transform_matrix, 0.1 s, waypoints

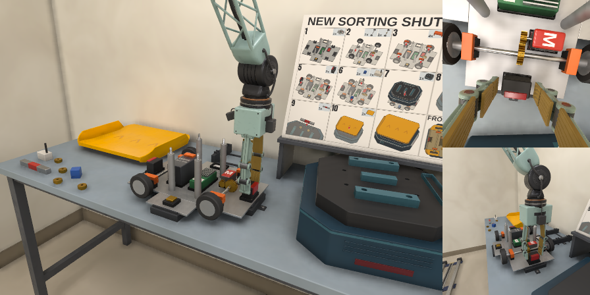R 863 -192 86, 0 0 -100, 100 0 0, 72. Base. Camera 52 -495 510, 84 42 -34, 46 -89 3
matrix: 0.003 1.000 -0.002 0.863 1.000 -0.003 -0.001 -0.192 -0.001 -0.002 -1.000 0.086; gripper: 0.072
base: 0.000 0.000 0.000

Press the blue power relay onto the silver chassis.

matrix: 0.002 1.000 -0.001 0.861 1.000 -0.002 -0.003 -0.181 -0.003 -0.001 -1.000 0.134; gripper: 0.048
